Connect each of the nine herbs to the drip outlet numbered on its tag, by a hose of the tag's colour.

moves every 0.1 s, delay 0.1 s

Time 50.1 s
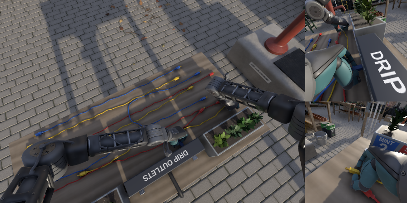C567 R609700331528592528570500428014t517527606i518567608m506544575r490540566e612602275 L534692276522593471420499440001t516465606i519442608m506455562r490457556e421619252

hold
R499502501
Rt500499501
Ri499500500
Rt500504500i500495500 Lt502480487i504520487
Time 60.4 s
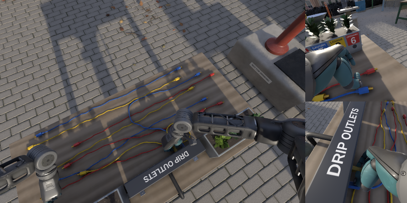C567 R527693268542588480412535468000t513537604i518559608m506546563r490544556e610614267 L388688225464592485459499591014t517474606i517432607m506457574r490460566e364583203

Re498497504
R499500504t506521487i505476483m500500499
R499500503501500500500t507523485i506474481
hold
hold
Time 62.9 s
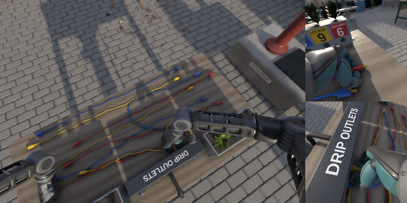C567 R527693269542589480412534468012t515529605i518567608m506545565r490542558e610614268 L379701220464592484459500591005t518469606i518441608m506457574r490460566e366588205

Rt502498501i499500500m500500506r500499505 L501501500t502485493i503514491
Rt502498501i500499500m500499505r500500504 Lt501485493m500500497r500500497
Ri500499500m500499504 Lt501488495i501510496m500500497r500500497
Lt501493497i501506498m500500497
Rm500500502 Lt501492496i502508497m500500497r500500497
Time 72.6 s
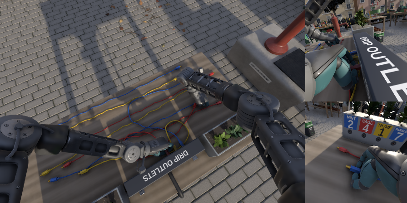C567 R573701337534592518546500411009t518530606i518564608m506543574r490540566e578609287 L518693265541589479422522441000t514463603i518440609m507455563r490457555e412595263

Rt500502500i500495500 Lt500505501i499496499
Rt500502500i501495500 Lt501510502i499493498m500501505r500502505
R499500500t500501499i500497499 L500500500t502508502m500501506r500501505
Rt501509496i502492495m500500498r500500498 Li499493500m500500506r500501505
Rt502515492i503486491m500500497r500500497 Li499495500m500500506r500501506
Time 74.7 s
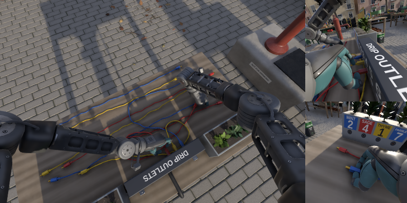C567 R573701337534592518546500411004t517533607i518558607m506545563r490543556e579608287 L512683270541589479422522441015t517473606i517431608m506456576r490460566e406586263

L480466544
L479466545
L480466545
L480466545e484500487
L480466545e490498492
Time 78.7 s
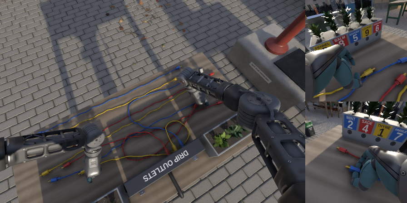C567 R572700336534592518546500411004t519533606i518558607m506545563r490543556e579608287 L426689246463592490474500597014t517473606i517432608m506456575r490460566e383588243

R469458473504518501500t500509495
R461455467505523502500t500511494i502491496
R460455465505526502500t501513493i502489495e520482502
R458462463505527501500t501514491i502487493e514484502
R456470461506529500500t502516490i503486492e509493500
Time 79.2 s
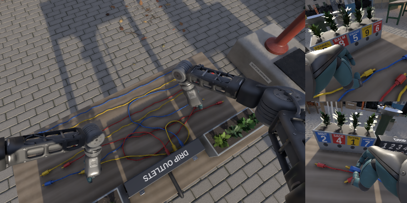C567 R557679323537592514518508402003t518533606i519558607m506545563r490543556e591600288 L426689246463592490474500597014t517473606i517432608m506456575r490460566e383588243

R454483459506529500500t502517489i501484491e504504497
R454492459506529500500e501508496
R454500459506529499500e498511496
R454503461505529499500t503516490e496512496
R458508464505527499500
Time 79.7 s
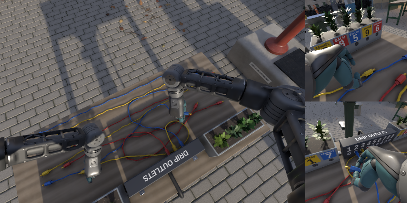C567 R534670303543590505469519407002t517535605i520558607m506545563r490543556e594600286 L426689246463592490474500597014t517473606i517432608m506456575r490460566e383588243

R463511468504524499500
R469514472504520498500e493519492
R473515476503517498500t503514491i501486492m500500499e492518493
R477516480502515498500t502510494i500490495r500500499
R479515482502514499500t502506496i500493497
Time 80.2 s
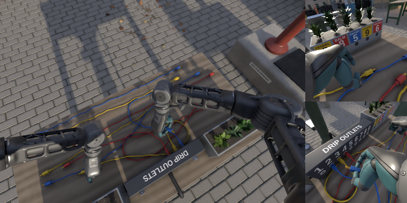C567 R516676287546588494437528428002t518535605i520558608m506545563r490543556e590608284 L426689246463592490474500597014t517473606i517432608m506456575r490460566e383588243

R480515483502513499500
R479516482502513499500
R479516482502513498500
R481516482503512498500
R488518482502509499500
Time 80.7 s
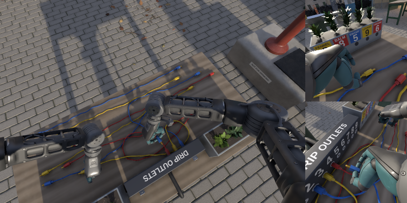C567 R506684277547587485422532446003t519534605i519559608m507545562r490543555e585614281 L426689246463592490474500597014t517473606i517432608m506456575r490460566e383588243

R494520484501506499500
R499514490500504500500
hold
R500500500
hold
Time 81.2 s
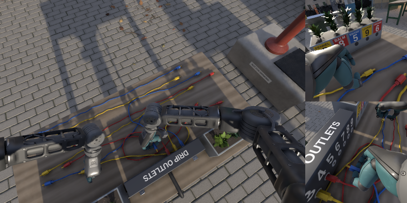C567 R502691271546587482418534455003t519534605i519559608m507545562r490543555e584618279 L426689246463592490474500597014t517473606i517432608m506456575r490460566e383588243

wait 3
R500500500
hold
hold
R505506493503499501500t499506497i501492496r500500501
R510510485505499502500
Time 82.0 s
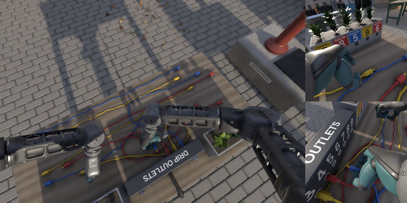C567 R502691271546587482418534455003t519534605i519559608m507545562r490543555e584618279 L426689246463592490474500597014t517473606i517432608m506456575r490460566e383588243

R512509481505500502500
R510504484
R507501489
R505500492
R504500493
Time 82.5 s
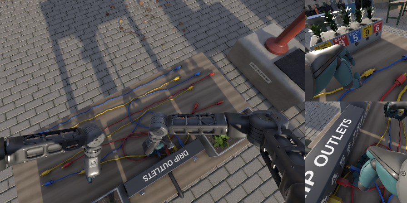C567 R507694264544589488417535456003t518534606i518559608m507545562r490543556e590619275 L426689246463592490474500597014t517473606i517432608m506456575r490460566e383588243

R504501493499499500500e503498500
R503501494t501507496i502491496
Rt502509495i502489494
Rt502511494i502488493
Rt503513493i503486492
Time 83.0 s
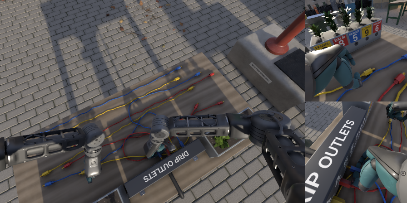C567 R507694262544589487417534456003t517534605i518559608m507545562r490543556e592619275 L426689246463592490474500597014t517473606i517432608m506456575r490460566e383588243

R502501497t503515492i503484491
R498500505500500500500t503516491
R494500512i503484491
R493499512t502514492i502486492
R496499507t502510495i501490495r500500499
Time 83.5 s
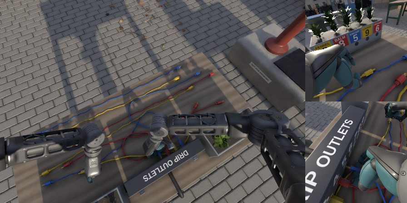C567 R507694264544589487417535456002t518534605i520558607m507545562r490543556e590619276 L426689246463592490474500597014t517473606i517432608m506456575r490460566e383588243

Rt501506497i501493497
hold
hold
hold
R499499498499497499500
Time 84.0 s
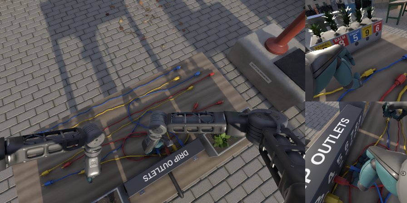C567 R506694266544589487417534456003t519534606i519558608m507545562r490543555e589619276 L426689246463592490474500597014t517473606i517432608m506456575r490460566e383588243

R499498496498494499500
hold
R500499499499498500500
hold
hold
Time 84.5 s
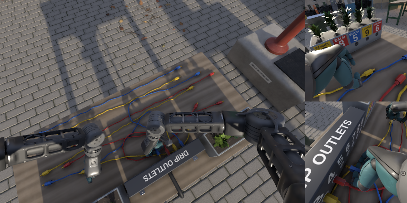C567 R505693265545588488420534451003t519534606i519558608m507545562r490543555e587619277 L426689246463592490474500597014t517473606i517432608m506456575r490460566e383588243

R501500498501502500500
R503500496501504500500
R504500493
R504500493
R503500492
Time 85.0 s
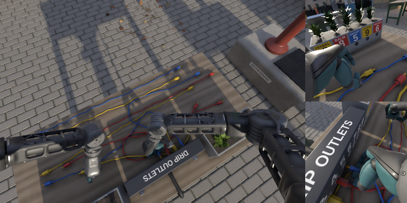C567 R506693263545588487418535454003t519534606i519558608m507545562r490543555e589619276 L426689246463592490474500597014t517473606i517432608m506456575r490460566e383588243

R504501493
R503501495
Rt502509495i501491495r500500501
Rt502510494i501489494
Rt502512493i502488493
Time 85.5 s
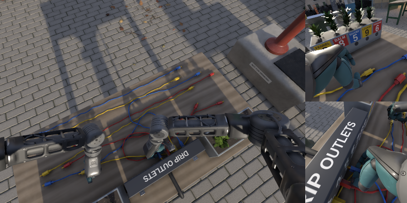C567 R507693261545589487418535454003t518534606i519558607m507545562r490543555e591619275 L426689246463592490474500597014t517473606i517432608m506456575r490460566e383588243

Rt503516491i503484491m500500501
R504501495500503500500t504524485i505478485
R506501493501505501500t504524484i505477484
R508502491501505500500t504525483i505476483
R508502489500504500500t505525484
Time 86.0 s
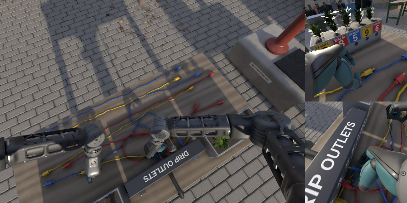C567 R508693261543589486416534457002t517535605i519558607m506545563r490543556e593619275 L426689246463592490474500597014t517473606i517432608m506456575r490460566e383588243

R508502487500505500500
R511503484500505500500
R512503484500504499500
R511504485499502499500
R511503485
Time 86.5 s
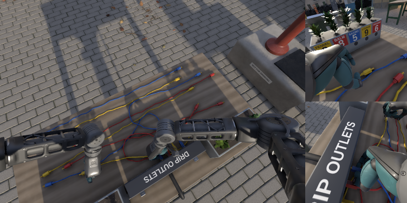C566 R510693259541590484413535466000t514536604i518559607m506545563r490543556e597619272 L426689247463592490474500597014t517473606i517432608m506456575r490460566e383588243

R511502485
R510502484499500499500
R508503486
R509504486
R509505485
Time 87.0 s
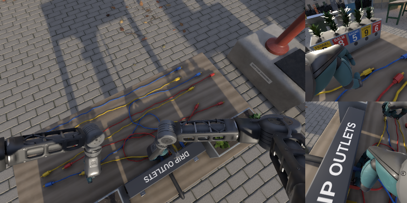C566 R510693258541590484412535468000t514537604i518559607m506545563r490543556e598619272 L426688247463592490474500597014t517473606i517432608m506456575r490460566e383588243

R509505485498500499500
hold
Rt508523486i506475482
hold
R508505487 L501503495501499500500
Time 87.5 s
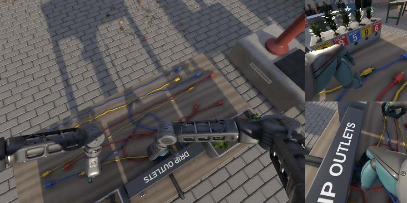C566 R510693258541590483411535469000t513537604i518559607m506545563r490543556e598619271 L426689247463592490474500597014t517473606i517432608m506456575r490460566e383588243

R502503496500499500500 L491511494505494502500e490505485
R497501504500500500500 L480520492508490504500e484508475
R496500505 L480524492507491503500
L488522496504495501500
R498500504 L495517500
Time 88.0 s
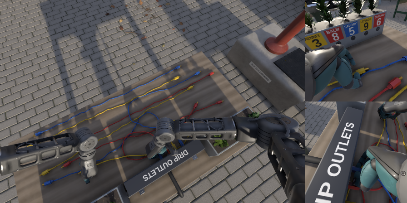C567 R509693259541589482412535469001t515536605i519558607m506545563r490543556e596619273 L419696245460592494464490593014t517473606i517432608m506456575r490460566e378591237

L498512500501500500500
L499506501
Rt506524484
hold
L499501501t500501500
Rt504519489i504481488 Lt500496500i500505500
R498500503t501507497i501492497
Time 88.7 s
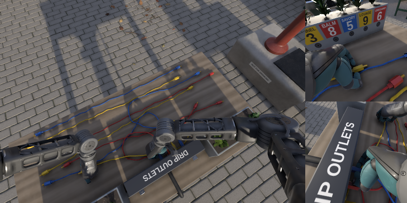C567 R509693259541589483412535468001t515536605i519558607m506545563r490543556e596619273 L419700245460592495463489592014t517473606i517432607m506456575r490460566e379593236

Rt500499500i500501500 L498500501
R499500502t500497500i500502499 Li501505500
R500500501t500495500i500504499 L500500500t500498500
Rt501491501i499509499m500499505r500498504 Lt500498500i500505500
Ri499509499m500500506r500497506 Lt500497500i500505500
